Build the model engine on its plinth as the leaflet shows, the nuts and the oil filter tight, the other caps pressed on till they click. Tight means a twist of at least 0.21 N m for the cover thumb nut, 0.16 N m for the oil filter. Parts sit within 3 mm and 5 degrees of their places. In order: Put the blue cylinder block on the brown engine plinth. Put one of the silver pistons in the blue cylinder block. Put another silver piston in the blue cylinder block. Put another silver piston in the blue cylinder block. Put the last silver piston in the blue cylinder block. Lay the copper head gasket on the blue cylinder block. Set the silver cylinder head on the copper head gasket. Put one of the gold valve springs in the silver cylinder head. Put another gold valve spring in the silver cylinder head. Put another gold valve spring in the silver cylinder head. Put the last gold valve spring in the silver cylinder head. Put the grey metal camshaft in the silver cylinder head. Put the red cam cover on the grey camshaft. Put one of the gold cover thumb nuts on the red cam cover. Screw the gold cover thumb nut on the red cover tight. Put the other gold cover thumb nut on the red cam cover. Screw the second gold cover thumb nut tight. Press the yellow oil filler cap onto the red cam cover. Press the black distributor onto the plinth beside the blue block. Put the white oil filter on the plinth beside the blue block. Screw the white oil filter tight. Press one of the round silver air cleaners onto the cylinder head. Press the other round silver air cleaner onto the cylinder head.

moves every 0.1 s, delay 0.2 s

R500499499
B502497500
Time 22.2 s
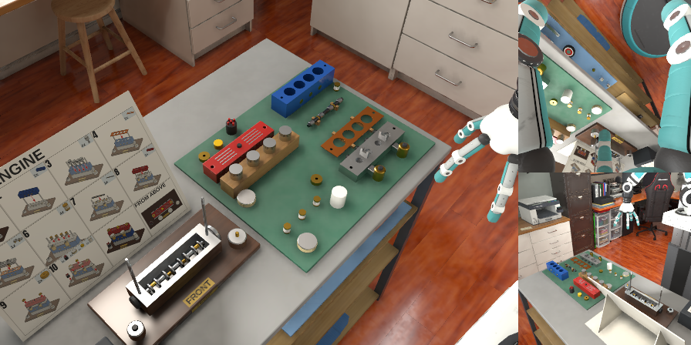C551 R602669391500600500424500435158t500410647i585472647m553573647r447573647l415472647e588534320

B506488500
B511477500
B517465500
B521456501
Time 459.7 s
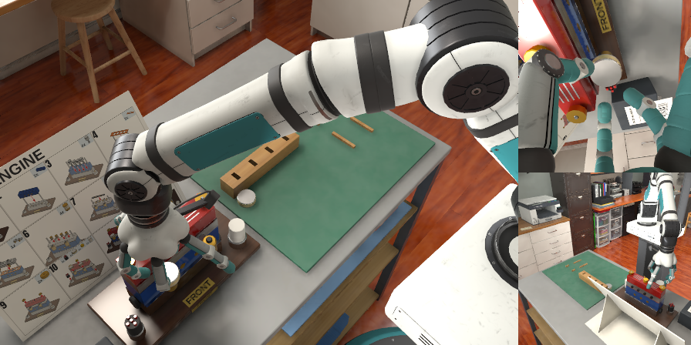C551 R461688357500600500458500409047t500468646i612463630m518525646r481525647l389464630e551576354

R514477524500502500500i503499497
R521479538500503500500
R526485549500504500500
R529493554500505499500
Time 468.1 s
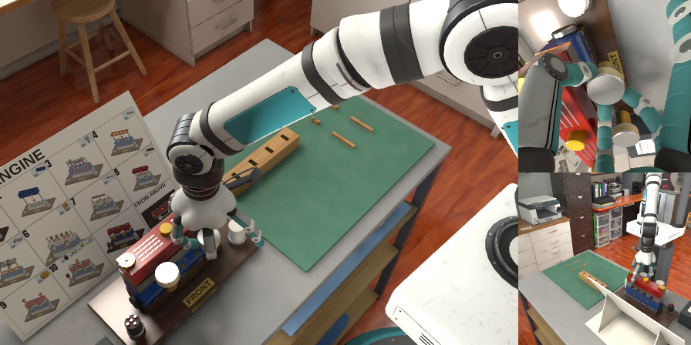C551 R478696375500600501458501409038t500473646i589471645m517523647r485521646l411471645e558572361

Rr499501500
R501497500t500497500i503499499m502502500r498503500l497499499
R501489500r498503500
R501478500i507498496m501501500l493498496
R502465499i513496492r499501500l487496492
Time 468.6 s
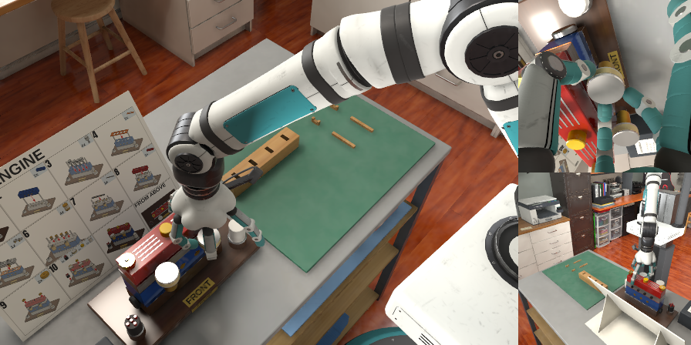C551 R478695375500600501458501409044t500470647i591470644m519525647r483524646l409471644e559571361

R502454499i513496492l484495490
R501450500i512496492l487495491
R501454500t500499500i509497492l491497493
R501465500i506498494l495498495
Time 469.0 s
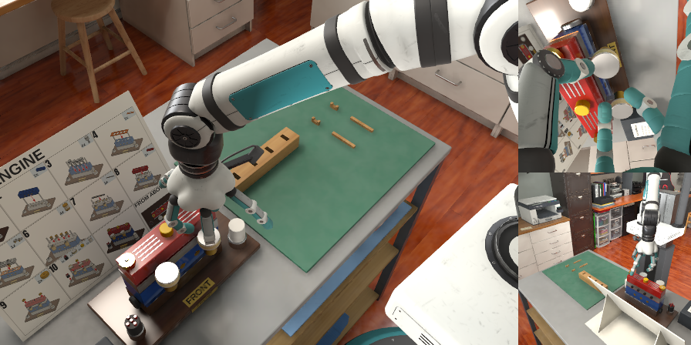C551 R478677375500600501458501409046t500469646i606466635m519525647r482525646l393466634e567566359

R502476500i504498496l496499497
R501487500
Ri502499499
hold
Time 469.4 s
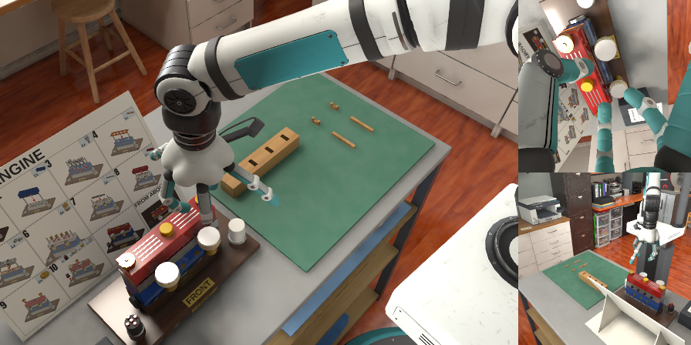C551 R478666375500600501458501409047t500468646i612463629m519525647r482525646l387464629e571564358

hold
hold
hold
hold
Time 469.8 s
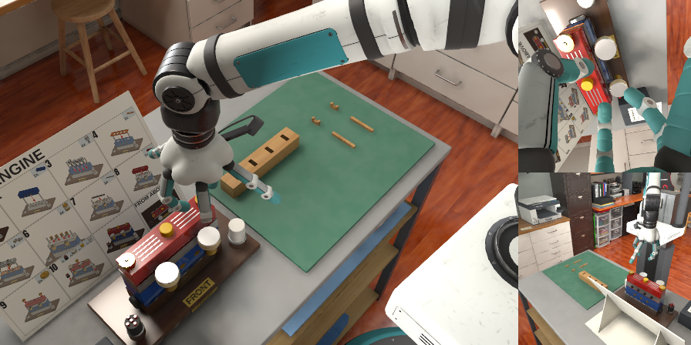C551 R478666375500600501458501409047t500468646i613463629m519525647r482525646l387464629e571564358

hold
hold
hold
hold
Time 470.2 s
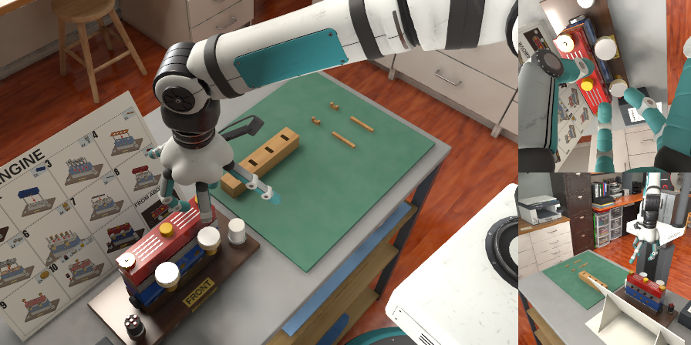C551 R478666375500600501458501409047t500468646i613463629m519525647r482525646l387464629e571564359

hold
hold
hold
hold
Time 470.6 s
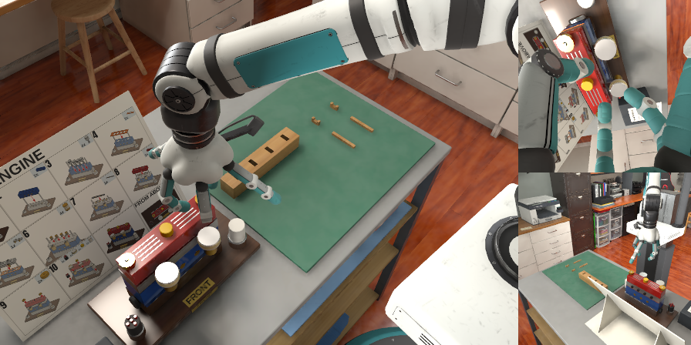C551 R478666375500600501458501409047t500468646i613463629m519525647r482525646l387464629e571564359

done
